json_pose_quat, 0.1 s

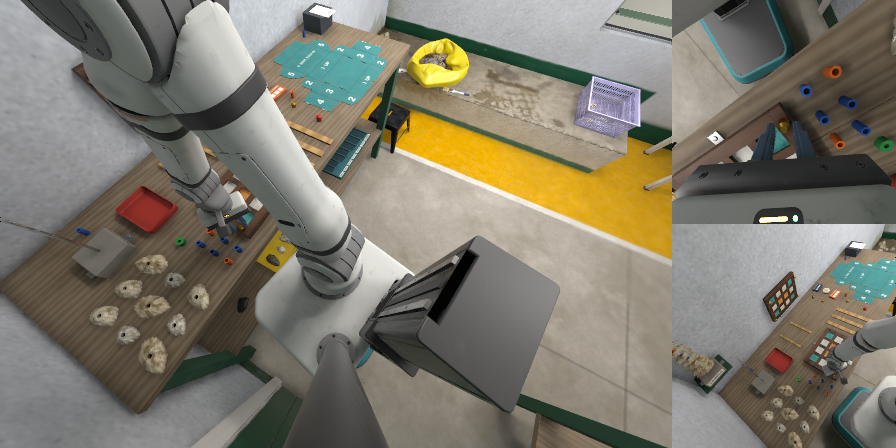R 357 77 874, 0 0 -100, 34 94 0, 25. Base. Camera -39 104 1486, 26 -32 -91, -77 -63 0
{"arm": {"position": [0.357, 0.077, 0.874], "rotation": [0.000, -0.175, -0.985, 0.000], "gripper": 0.025}, "base": [0.000, 0.000, 0.000]}

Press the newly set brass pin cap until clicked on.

{"arm": {"position": [0.357, 0.077, 0.883]}, "base": [0.000, 0.000, 0.001]}
